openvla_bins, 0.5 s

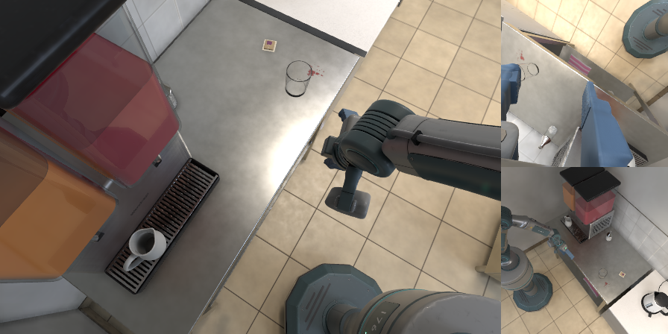R 176 -14 624, 4 9 100, -30 95 -8, 90. Camera 842, -1 -35 -94

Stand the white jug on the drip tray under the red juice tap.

55 175 150 148 76 92 255
